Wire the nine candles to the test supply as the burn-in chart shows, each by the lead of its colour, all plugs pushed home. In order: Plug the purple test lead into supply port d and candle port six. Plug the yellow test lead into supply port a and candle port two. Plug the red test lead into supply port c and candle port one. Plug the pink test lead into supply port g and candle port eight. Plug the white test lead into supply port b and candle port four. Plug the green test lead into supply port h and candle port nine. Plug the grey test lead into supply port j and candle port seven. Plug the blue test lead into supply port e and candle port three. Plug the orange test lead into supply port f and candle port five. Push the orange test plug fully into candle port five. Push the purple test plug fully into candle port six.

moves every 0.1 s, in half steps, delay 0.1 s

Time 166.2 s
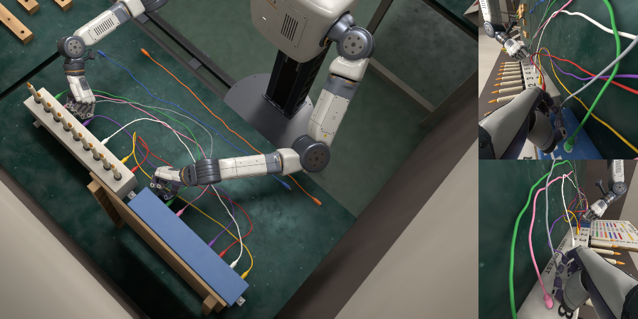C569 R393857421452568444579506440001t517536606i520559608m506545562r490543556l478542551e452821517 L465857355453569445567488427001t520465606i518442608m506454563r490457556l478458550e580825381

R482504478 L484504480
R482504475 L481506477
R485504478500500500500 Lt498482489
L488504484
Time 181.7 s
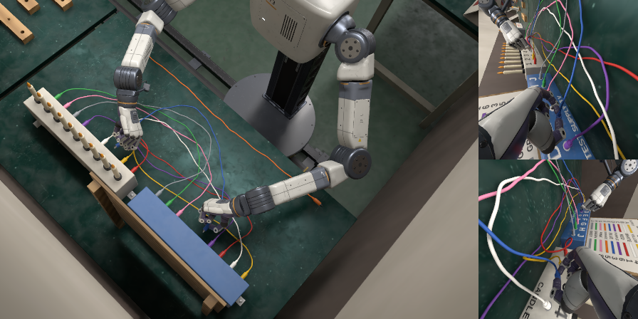C569 R432855394444567451569506428002t518535606i518557608m506545562r489543556l478542551e459831512 L503855328461569439577488437001t518465606i521443608m507454562r490457556l478458551e612825376

R496502498t500510495i502492496 L497502497
Rt500508496i501494497
hold
hold
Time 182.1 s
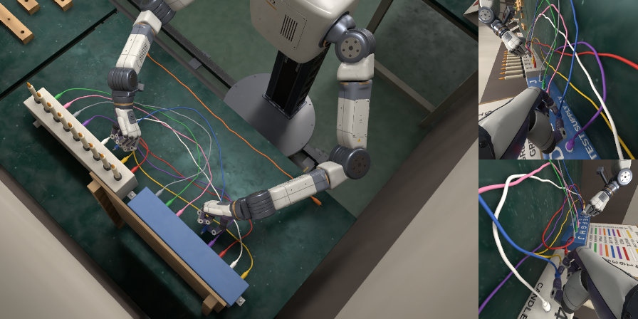C569 R431855393447567448573506432002t517535606i518557608m506545562r489543556l478542551e458829511 L502855328456567440573488433002t518465607i518443608m507454562r490457556l478458551e611825376

hold
R495508494501492499500t501508495i502493496 L496508493500508500500t501492495
R489516491503486497500 L492514488499512501500
R488514490i501493496 L488512487499510501500
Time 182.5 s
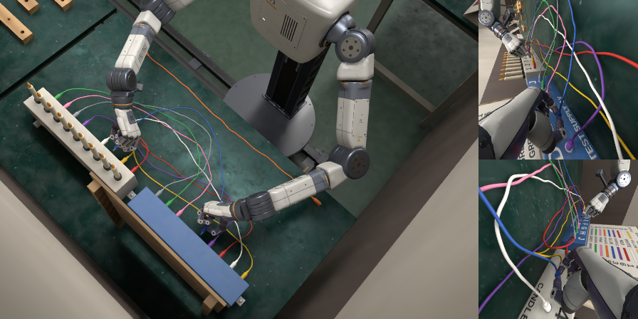C569 R431856393449567447576506435002t517535606i519557608m506545562r489543556l478542551e458829510 L502856327454567441571488430002t518465606i518443608m507454562r490457556l478458551e611825376

R492508491 L490506493t501491495
R496502496 L495500494
R497500497 L497500497
R496500496 L497500497
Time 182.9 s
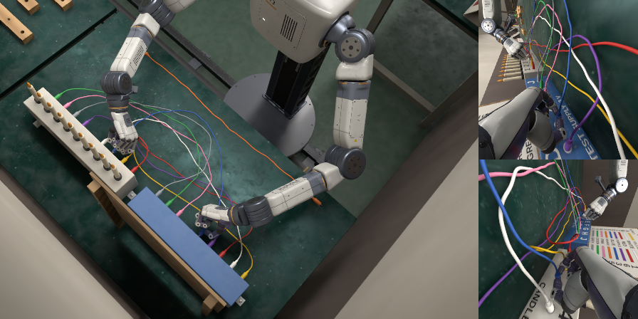C569 R429858391451568446577506437002t517535606i518557608m506545562r489543556l478542551e458828507 L500857325452566442569488428002t518465606i518443608m507454562r490457556l478458551e607825376

R495500494 L496502496
R495500494 L495500494
R495500494 L493500496499500501500
Rt501509496i502492496
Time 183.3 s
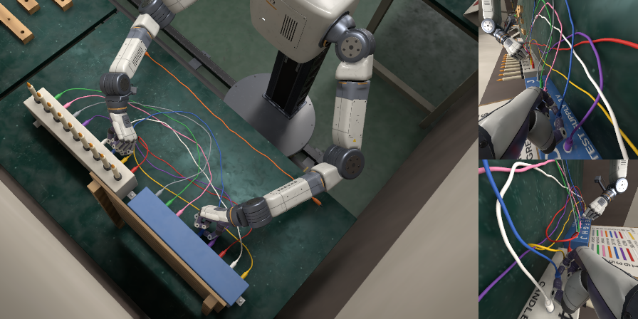C569 R429858390451568446578506437002t518535606i518557608m506545562r489543556l478542551e458827506 L499857325452566443569488428001t519465606i518442608m507454562r490457556l478458551e606825375

Rt501511495i502490495 Lt501490495i502509495
Rt501513493i502489493 Lt500489494i502511494
Rt501515492i502487492 Lt501487493i503512493
Rt501516491i503486491 Lt501485492i503514492
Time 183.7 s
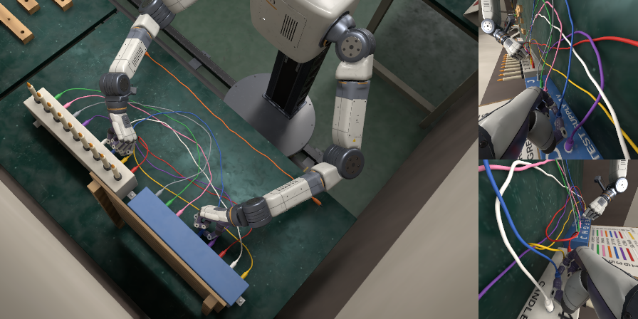C569 R429858390451568446578506437002t518535606i518557608m506545562r489543556l478542551e458827506 L499857325451565442569488429001t519465606i520443608m507454562r490457556l478458551e606825376

Rt501518490i503484490 Lt501483490i502516489
Ri503484490 L497502500
R496500496500498500500 L496500496500502500500
R495500494 L495500491500504500500i503516490
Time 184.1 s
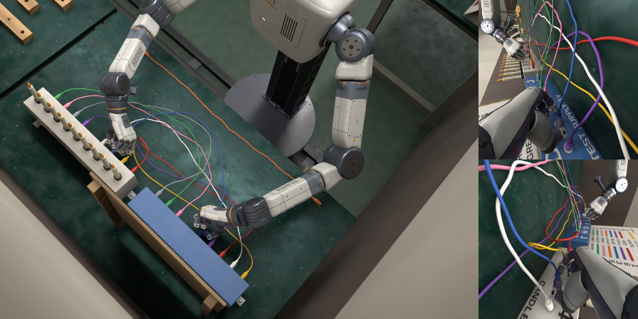C569 R428858390451568446577506437002t517535606i519557608m506545562r489543556l478542551e458827506 L499858325451565442569488428001t519465606i518443608m507454562r490457556l478458551e606825376

R489500491499496501500 L493500490500506500500
R486500488499494501500 L490500487500506500500
R485500487 L486500485500506503500
R483502485 L485502484
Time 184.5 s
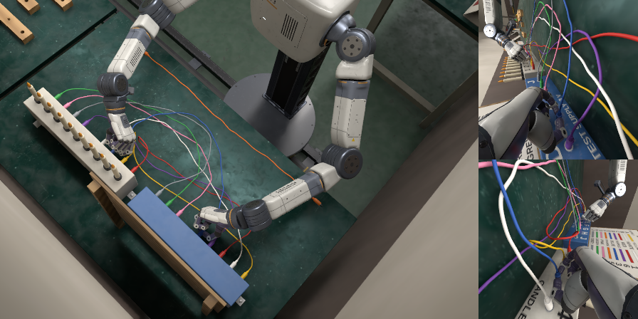C569 R428857390452568444580506440002t518535606i518557608m506545562r489543556l478542551e458827505 L499857324449566444566488426001t520465606i520443608m507454562r490457556l478458551e604824375

R482504484 L484504483500502500500
R479504481 L481504480
R479504481 L482504481
L485504484
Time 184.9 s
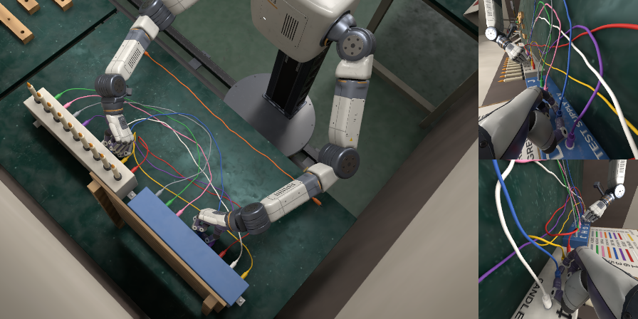C569 R426857388453568444580506440002t518535605i518557608m506545562r489543556l478542551e458826502 L497857322448565445565488425001t521465606i520443608m507454562r490457556l478458551e601823375

hold
hold
R488504490500500500500
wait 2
R493502496t500513493i503487492
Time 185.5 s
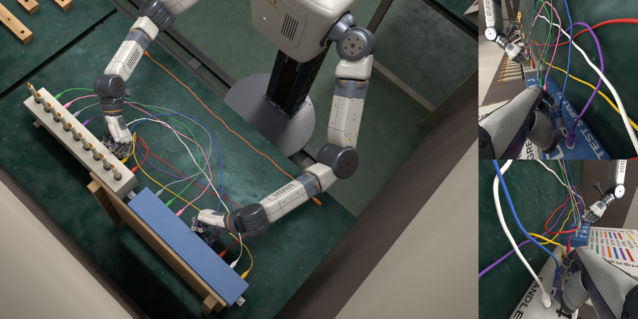C569 R426857388453568444580506440002t519535605i518557608m506545562r489543556l478542551e458826501 L497857322448565445565488425001t521465605i520443608m507454562r490457556l478458551e601823375

R500502500t500505498i501495498
R507504507500506500500t500499500i500501500
R512506513499510501500t500497501i500502500 Lt499483491i502516489
R511506512499508501500
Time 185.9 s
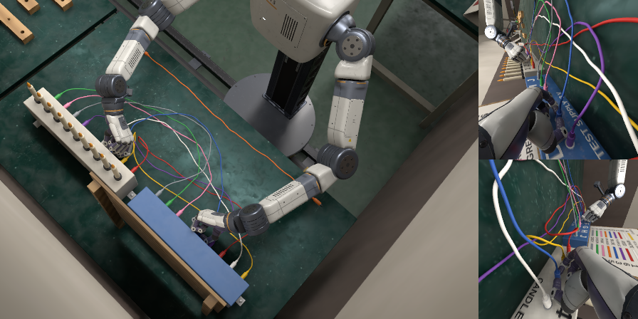C569 R427857389451567445578506438003t518534606i518558609m506545562r489543556l478542551e458826503 L497857322448565445565488425001t521465605i520442608m507454562r490457556l478458551e601823375

R504506504500504500500t501499500
R499504499t500501499i500502500m500499502r500499502l500499501
Rm500499505
Rm500499505l500499501
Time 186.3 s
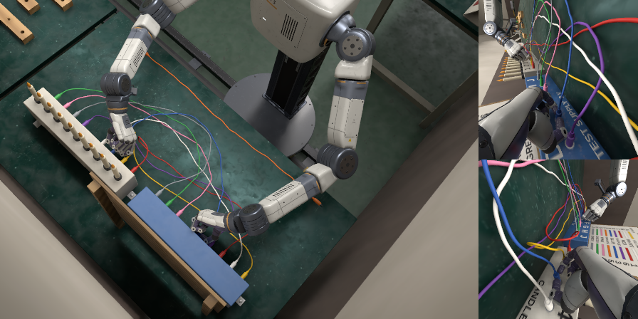C569 R428858390449567446577506436005t519533606i518560608m506545563r490543557l478541551e458828506 L497857322448566445565488425001t520465605i519442608m507454562r490457556l478458551e601823375

Rm500499504r500500502l500500501
Rr500500503l501500501
Rm500500504r500500504l501499505
Rt499500501m500500504l501499504
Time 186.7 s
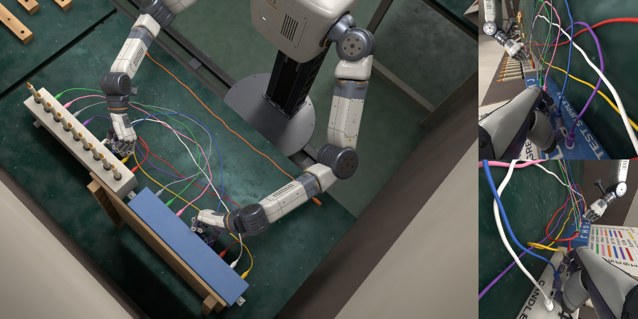C569 R428858390449567446577506436004t518533606i518561608m506543568r490542559l478541553e458828506 L497857322448566445565488425001t520465605i519442608m507454562r490457556l478458551e601823375

Rm500500504r500498504l500499502
Rm500500503r500498504l500500502
R496506496
hold
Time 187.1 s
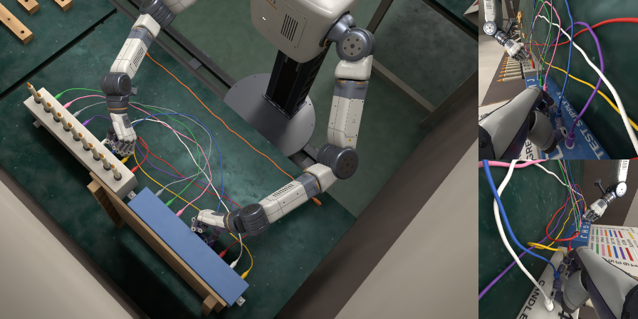C569 R428858390449567446577506436004t517533606i518561608m506543574r490540565l478540557e458828506 L497857322448566445565488425001t520465605i519442608m507454562r490457556l478458551e601823375

Rr500500501l501500502
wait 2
R499506499l500499501
R499508499
hold
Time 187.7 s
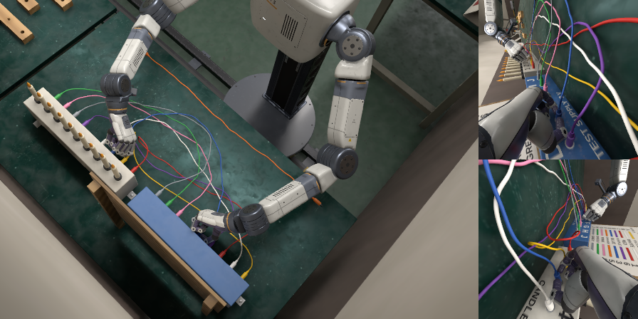C569 R428858390449567446577506436004t517533606i518561608m506543574r490540566l479539559e458828506 L497857322448566445565488425001t520465605i519442608m507454562r490457556l478458551e601823375

hold
Rt500504500i500494500
hold
Rt501499500i501494500
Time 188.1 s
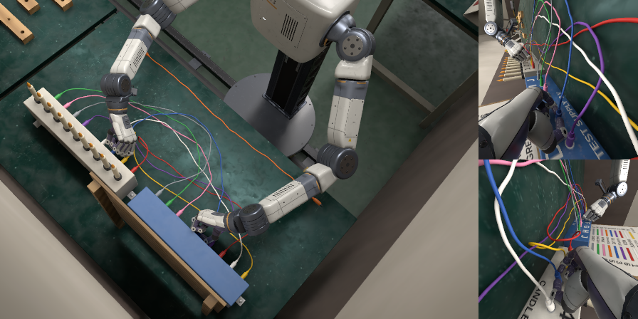C569 R428858390449567446577506436003t517534606i518560608m506543574r490540566l478539560e458828506 L497857322448566445565488425001t520465605i519442608m507454562r490457556l478458551e601823375

Rt501505497i501495496m500500499r500500499l501500499
Rt502512493i502489492m500500497r500500497l501500497
Rt503518489i503485489
Rm500500497r500500497l501501497
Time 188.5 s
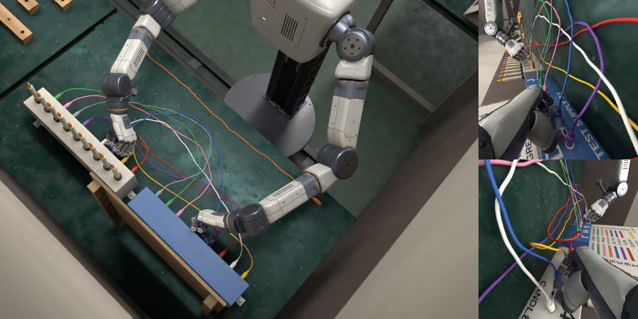C569 R428859390449567446577506436001t517535606i518557608m507544572r490540564l479539558e458828506 L497857322448566445565488425001t520465605i519442608m507454562r490457556l478458551e601823375

Rt503518489i504483489m500500497r500500497l501501497
Rm500500497
R497500497t502516491i503485490m500500497r500500497l500500498
Rt501512494i502489493m500500497r500501497l500500498
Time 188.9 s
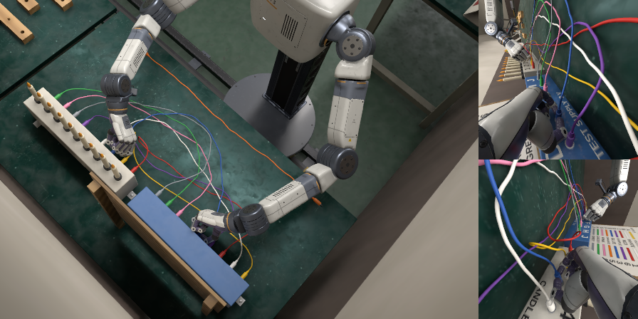C569 R428859390449567446577506436001t517535606i518557608m507544569r490540561l479540555e458828506 L497857322448566445565488425001t520465605i519442608m507454562r490457556l478458551e601823375

Rt501509495i502492495m500500497l500500498
R494500497t501510494i502490494m500500497r500501497l500501498
Rt501512493i502489493
Rt502514492i503487492m500501498r500501498l500501499
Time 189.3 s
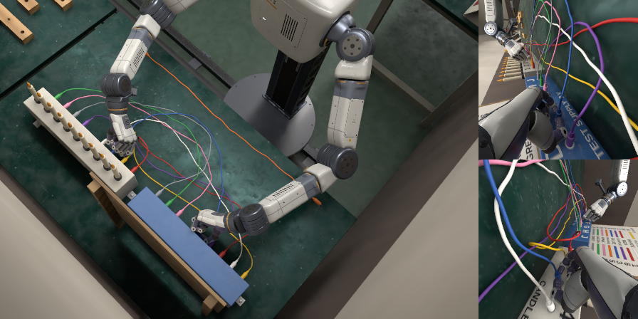C569 R428858390449567446577506436001t518535606i518557608m507544565r490541558l479540552e458828506 L497857322448566445565488425001t520465605i519442608m507454562r490457556l478458551e601823375

Rt502517490i504485490l500501499
R492500494499496501500t502518489i504483489m500501499r500502499
R489498491497494500500
R486498488497494500500
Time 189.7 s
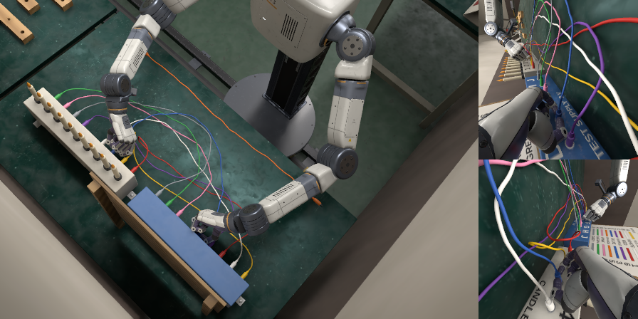C569 R428858390450567445577507437001t518535606i518557608m507545563r490542556l478541551e458828506 L497857322448565445565488425001t520465605i519442608m507454562r490457556l478458551e601823375

R483498485
R482500484
R481500482
hold
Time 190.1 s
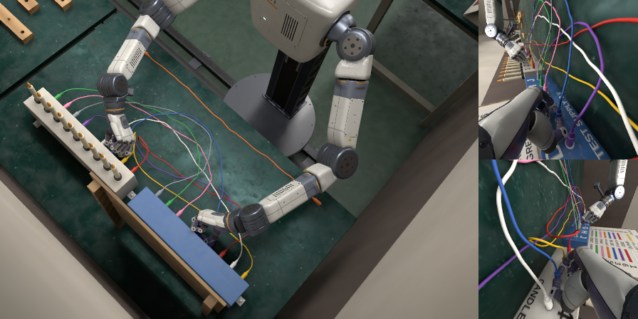C569 R427857389451566443579506439001t520535606i518557608m507545563r490543556l478542551e458827504 L497857322448565445565488425001t520465605i519442608m507454562r490457556l478458551e601823375

hold
hold
hold
R492504494
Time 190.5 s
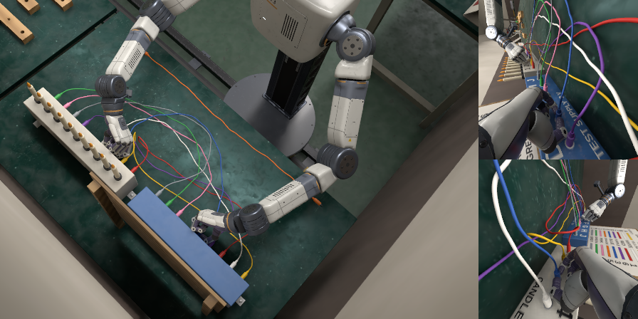C569 R426857388451566443579506439001t520535606i518557608m507545563r490543556l478542551e458827503 L497857322448565445565488425001t520465605i519442608m507454562r490457556l478458551e601823375

R490504493
R488504490
R486504488
R483504488t498517491i504483489
R482504487
